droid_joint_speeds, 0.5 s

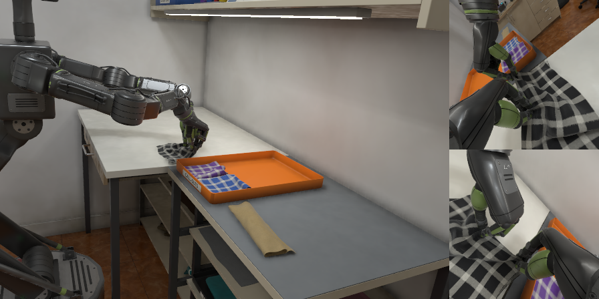R joints 74 40 -82 90 52 -59 45, 597 -168 862, 1 -2 -100, 98 21 0, 0, tips 17 35 125, 23 51 126, 8 48 126, -10 43 56, -22 42 51. L joints 75 -6 -71 24 101 -69 -70, 597 -64 841, 0 -1 -100, 1 100 -1, 0, tips 16 -38 125, 24 -52 126, 5 -52 126, -10 -42 57, -22 -41 52. Torso joints 385. Base. Camera 68 -1512 1318, 42 86 -30, 91 -42 7

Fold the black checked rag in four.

[0.00, 0.00, 0.00, 0.00, 0.00, 0.00, 0.00, 1.00, 0.000, 0.000, 0.000, 0.000, 0.000, 0.000, 0.000, 0.000, 0.000, 0.000, 0.000, 0.000, 0.000, 0.000, 0.000, 0.01, -0.01, 0.00, -0.02, 0.00, 0.00, -0.01, 0.51, -0.001, 0.048, 0.004, -0.003, -0.037, -0.003, 0.000, -0.041, 0.002, 0.001, 0.002, 0.009, -0.001, 0.000, 0.009, 0.000, 0.000, 0.000, 0.000]
